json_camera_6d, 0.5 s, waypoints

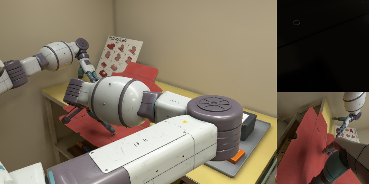R -124 114 964, 59 62 52, -38 -36 85, 113, tips 36 -6 154, 32 124 156, 6 130 154. L -294 -22 1293, -8 97 21, -71 -21 68, 119, tips 20 36 142, 37 -177 120, 6 -190 126. Base. Camera 1377, 0 -92 -40
{"right": {"position": [-0.124, 0.114, 0.964], "rotation": [-0.712, 0.702, -0.019, -0.377, -0.359, 0.854], "gripper": 0.113, "thumb": [0.036, -0.006, 0.154], "index": [0.032, 0.124, 0.156], "middle": [0.006, 0.130, 0.154]}, "left": {"position": [-0.294, -0.022, 1.293], "rotation": [-0.703, 0.094, -0.705, -0.706, -0.206, 0.677], "gripper": 0.119, "thumb": [0.020, 0.036, 0.142], "index": [0.037, -0.177, 0.120], "middle": [0.006, -0.190, 0.126]}, "base": [0.000, 0.000, 0.000]}

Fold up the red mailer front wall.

{"right": {"position": [-0.091, 0.114, 0.961], "rotation": [-0.760, 0.560, -0.330, -0.553, -0.290, 0.781], "gripper": 0.119, "thumb": [0.022, -0.014, 0.152], "index": [0.030, 0.129, 0.154], "middle": [0.006, 0.130, 0.154]}, "left": {"position": [-0.383, 0.004, 1.227], "rotation": [-0.584, 0.195, -0.788, -0.812, -0.134, 0.569], "gripper": 0.119, "thumb": [0.019, 0.038, 0.141], "index": [0.037, -0.177, 0.120], "middle": [0.006, -0.189, 0.126]}, "base": [0.000, 0.000, 0.000]}
